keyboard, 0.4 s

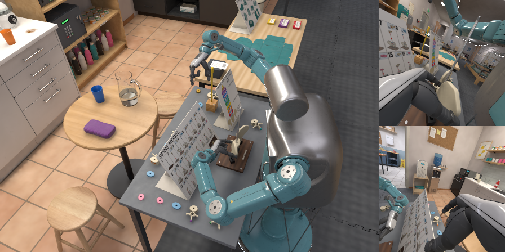R 25 873 1181, 15 88 -45, -88 -9 -46, 53, tips 15 0 124, 15 93 125, 6 44 74. L 179 1132 945, 90 42 10, 12 -2 -99, 55, tips 15 2 126, 16 -93 126, 6 -45 63. Base. Camera 1988, -3 71 70, 100 4 0

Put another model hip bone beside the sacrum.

L> f3 w1 x15 thumb 2 1 0 index 0 1 0
